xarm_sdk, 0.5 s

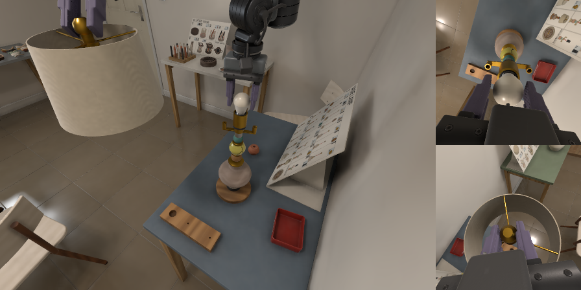R 774 -98 1358, 72 9 -69, 14 -99 1, 26. L 630 167 1150, 0 0 -100, 23 97 0, 53. Base. Camera 1105 139 1428, -73 -6 -68, -8 100 0
right.set_servo_cartesian([774.2, -97.6, 1357.8, 179.3, -46.5, 8.5])
right.set_gripper_position(235)
left.set_servo_cartesian([630.1, 166.9, 1150.5, -179.8, 0.0, 167.0])
left.set_gripper_position(480)
base.move(0.0, 0.0, 0.0)

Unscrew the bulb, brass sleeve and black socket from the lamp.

right.set_servo_cartesian([774.5, -97.2, 1358.5, 179.3, -46.5, 8.5])
right.set_gripper_position(136)
left.set_servo_cartesian([630.3, 167.7, 1149.5, -179.8, 0.0, 167.0])
left.set_gripper_position(336)
base.move(0.0, 0.2, 0.0)
